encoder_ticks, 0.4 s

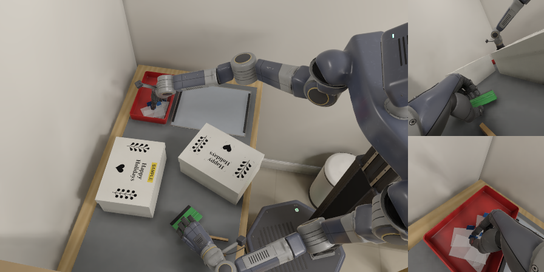R joints 47 69 -89 29 48 -56 101, 607 -572 35, 31 14 -94, -11 -98 -18, 0, tips 15 37 125, 16 54 126, 6 44 68, -10 42 61, -22 40 55. L joints -28 24 42 60 60 -72 -83, 539 -12 37, 12 -61 -78, -50 64 -58, 24, tips 15 -27 125, 21 -66 125, 4 -66 125, -13 -67 121, -27 -68 109. Torso joints 675. Base. Camera 587 380 1209, -12 -53 -84, -98 21 1
2580,2830,1038,2384,2600,1407,3194,0,15,37,125,16,54,126,6,44,68,-10,42,61,-22,40,55,1730,2327,2527,2734,2734,1232,1106,24,15,-27,125,21,-66,125,4,-66,125,-13,-67,121,-27,-68,109,675,0,0,2048

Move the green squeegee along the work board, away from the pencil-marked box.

2580,2830,1038,2383,2599,1407,3194,7,15,32,125,16,62,126,6,44,73,-10,42,63,-22,40,57,1723,2328,2486,2877,2625,1180,1295,24,15,-27,124,21,-65,125,4,-66,125,-13,-67,121,-27,-69,109,675,0,0,2048
